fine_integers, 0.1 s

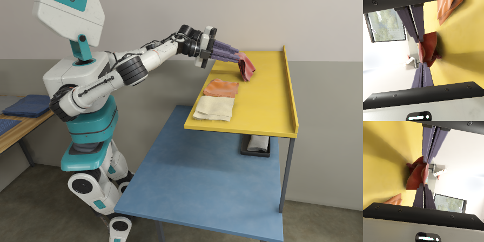R 719 -25 473, 95 0 -32, 32 -7 95, 4. L 738 68 472, 87 -38 -32, -32 7 -95, 2. Base. Camera 497 -1097 841, -3 85 -52, 100 -2 -9
71886,-2544,47318,15018,14004,10789,386,73800,6751,47219,-12337,17636,-13187,209,0,0,0

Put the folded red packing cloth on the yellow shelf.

71437,-2402,47200,15126,14064,10622,0,73386,6813,47198,-12471,17724,-13164,0,1,-6,-2
